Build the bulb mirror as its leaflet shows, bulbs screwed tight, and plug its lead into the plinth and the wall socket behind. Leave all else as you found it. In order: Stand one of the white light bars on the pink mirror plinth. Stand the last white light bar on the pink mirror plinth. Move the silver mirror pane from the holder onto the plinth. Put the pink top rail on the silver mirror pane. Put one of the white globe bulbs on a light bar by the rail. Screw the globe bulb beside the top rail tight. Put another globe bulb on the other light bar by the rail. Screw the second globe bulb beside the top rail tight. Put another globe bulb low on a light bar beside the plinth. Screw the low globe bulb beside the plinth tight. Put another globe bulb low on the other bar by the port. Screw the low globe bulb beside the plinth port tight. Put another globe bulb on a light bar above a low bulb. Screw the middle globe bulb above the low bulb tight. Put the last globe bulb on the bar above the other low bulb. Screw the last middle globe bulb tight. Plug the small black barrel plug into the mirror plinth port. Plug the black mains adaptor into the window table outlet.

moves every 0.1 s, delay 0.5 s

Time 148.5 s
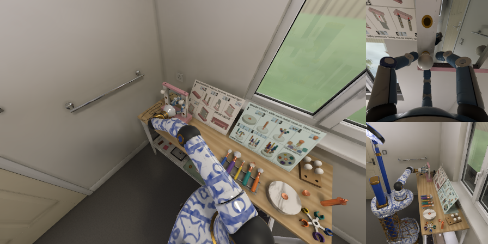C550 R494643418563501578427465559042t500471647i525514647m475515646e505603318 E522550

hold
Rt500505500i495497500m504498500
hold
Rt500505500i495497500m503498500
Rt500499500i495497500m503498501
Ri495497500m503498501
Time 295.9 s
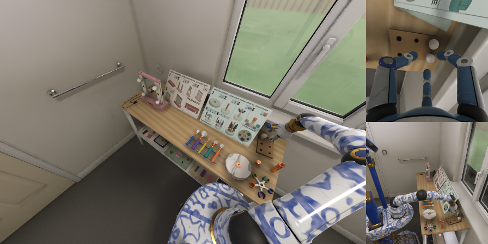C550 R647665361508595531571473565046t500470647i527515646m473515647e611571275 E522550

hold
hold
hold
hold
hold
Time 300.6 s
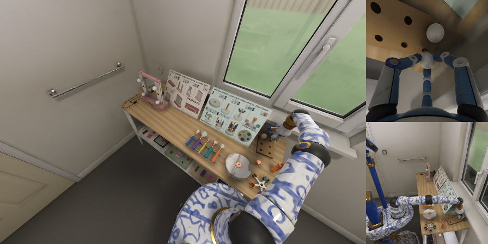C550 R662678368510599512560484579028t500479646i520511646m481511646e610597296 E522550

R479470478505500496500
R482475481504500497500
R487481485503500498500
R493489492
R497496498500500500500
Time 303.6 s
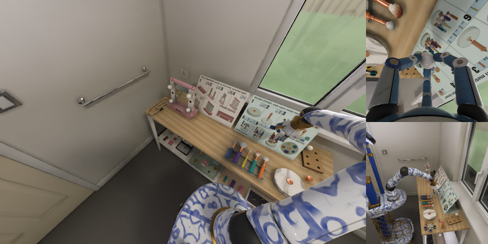C550 R645647350524593527556464574028t500479646i520511646m481511646e600552267 E522550

B500510500
hold
hold
hold
hold
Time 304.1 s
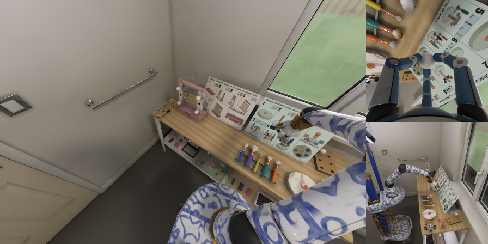C550 R645647350524593527556464574028t500479646i520511646m481511646e599552268 E522550

hold
R493490503502496501500
R485480507505491501500
R477473510508486501500
R469471514511482501500
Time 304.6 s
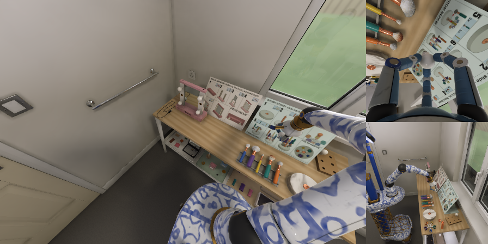C550 R645647350524593527556464574028t500479646i520511646m481511646e598552268 E522550

R460473517513479499500
R451478520515477496500
R446487522516477493500
R444495522516479491500
R444502522515482488500
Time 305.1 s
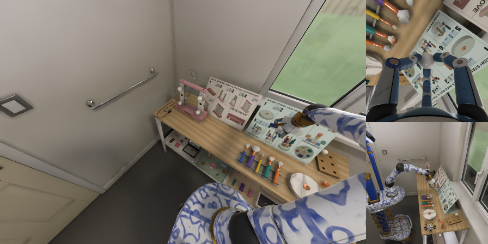C550 R636638354518591538544458579028t500479646i520511646m481511646e596549263 E522550

R442508523513484486500
R447511520511487487500
R455510517510490487500e454490535
R458510517510492486500e464497533
R455514520511494483500e469504538
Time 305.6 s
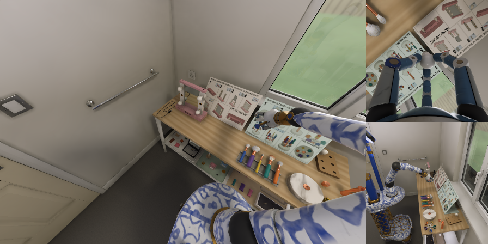C550 R612630365508577564509436576028t500479646i520512646m481511646e592544255 E522550

R450519523511495481500e467511546
R448521524510496479500e466519550
R447522525510497477500
R448524527509499476500
R450525528508501477500
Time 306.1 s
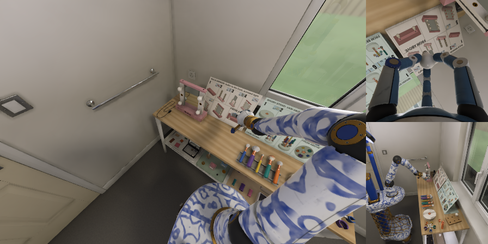C550 R584634377509559580475423559028t500479646i520512646m481510646e570538273 E522550

R450525530508502476500
R452524531507504476500
R457521531506506478500e454552530
R462518531505506479500e459552523
R469514529504506481500e465549516
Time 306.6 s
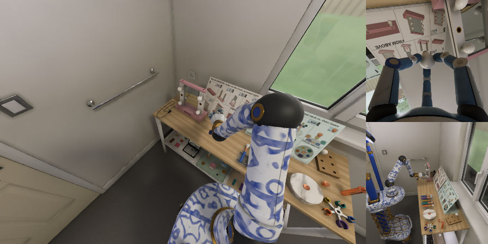C550 R555646393523535591438433541028t500479646i520512646m481510646e552550299 E522550

R474511526503506484500
R481508522502506487500m512493494
R487505517501505491500
R493502509500502495500
hold
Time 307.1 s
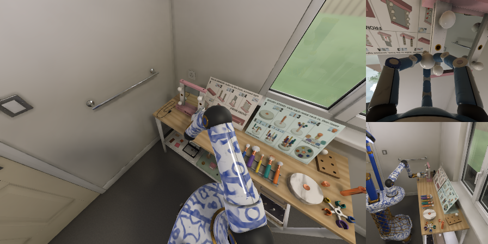C550 R532657411541512591419459542028t500479646i520512646m481510646e527576318 E522550

hold
hold
hold
hold
R501499502
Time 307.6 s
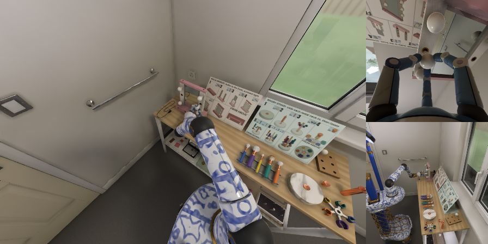C550 R526660419550502587417473548028t500479646i520512646m481511646e517593321 E522550

R502499504500500501500
R502499505
R502499504
R503499504
R504499505499499500500
R504500505
R504500504
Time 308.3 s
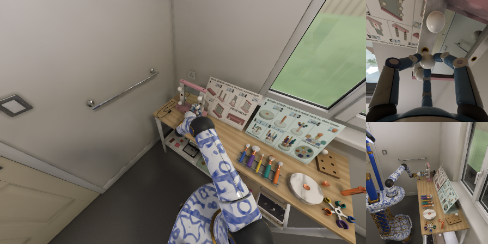C550 R526659421549502587417473548028t500479646i520512646m481511646e517594322 E522550

R503500504
R503500504
R503499503
hold
R500500500
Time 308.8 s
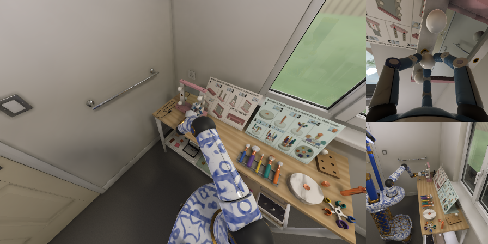C550 R527659423548503587416473547028t500479646i520512646m481511646e518594322 E522550

R499500500
hold
hold
hold
hold
R499500501516500520500
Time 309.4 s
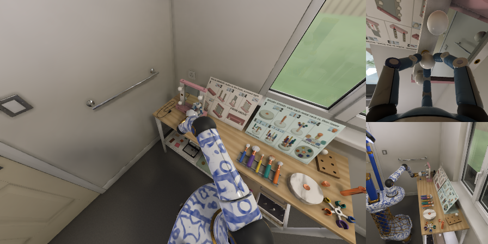C550 R528659424549503587416473548028t500479646i520511646m481511646e519594323 E522550

R498501501531501540500
R498502501535500546500
R499502501536500546500
R499501501536500546500
R499501501535500545500
R499501502535500545500
R498500502536500546500
R498500501536500545500
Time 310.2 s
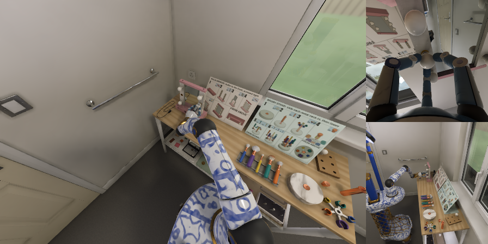C550 R528659424550495586442424529028t500479646i520511646m481511646e521600324 E522550

R499500501536500545500
R499499501535500545500
R499499501535500545500
R499498501536500546500
R499498501536500546500
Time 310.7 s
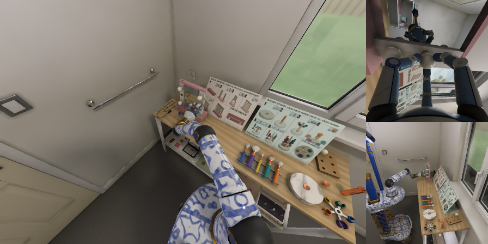C550 R528660425561486578524409465028t500479646i520511646m481511646e523614326 E522550

R500498501536500545500
R500498501536500546500e517493504
R500498500535500546500
R501498500535500546500
R501498500535500545500
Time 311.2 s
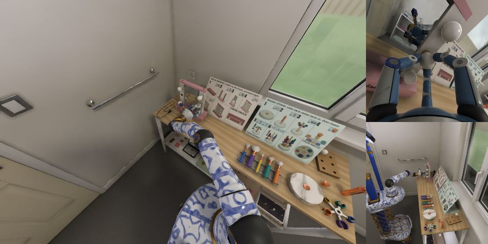C550 R527660425572495570569496428028t500479646i520511646m481511646e523620326 E522550

R501499500536500546500
R502499500536500547500t500511495m511491495
R502499500533500543500
R501500500520500526500
hold
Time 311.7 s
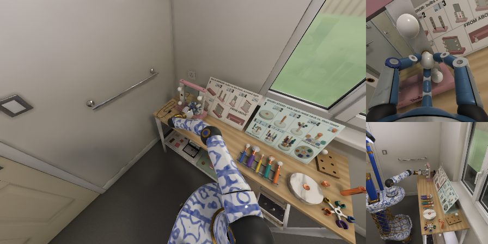C550 R527659425570510571529587459028t500479646i520511646m481511646e532616328 E522550

R500500500501500501500
hold
hold
Rt500508497i490495496m509494496
Rt500503499i497498499m503498499
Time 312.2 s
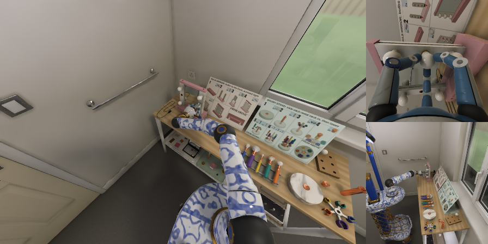C550 R528659425560516578457589515028t500479646i520511646m481511646e546615329 E522550

Rt500499500i501500500m499500500
Rt500499500i501501500m499501500
Rt500498500i501501500m498501500
Rt500498500i502501500m498501500
Rt500495500i504503500m495503500
R500500500t500495500i505503500
hold
Ri501500500
R500500500498500497500t500499500i499500500
